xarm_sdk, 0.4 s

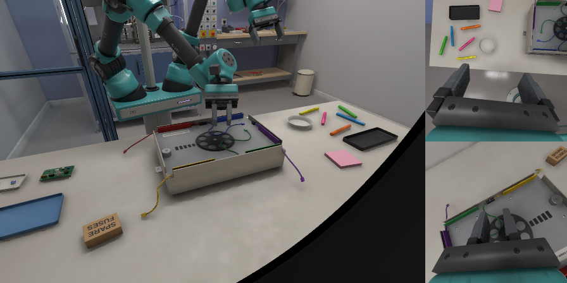R 781 -31 149, 69 -41 -60, -51 -86 -1, 28. L 555 326 317, 61 -2 -79, -25 -95 -17, 94. Camera 1254 -341 422, -74 43 -52, 51 86 -1
right.set_servo_cartesian([780.5, -31.2, 148.7, -179.4, -53.4, -31.1])
right.set_gripper_position(252)
left.set_servo_cartesian([554.9, 326.0, 317.1, -168.2, -35.7, -21.5])
left.set_gripper_position(850)

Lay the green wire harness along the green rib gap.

right.set_servo_cartesian([742.4, 55.8, 147.4, -179.1, -56.0, -22.0])
left.set_servo_cartesian([554.9, 326.0, 317.1, -168.2, -35.8, -21.5])
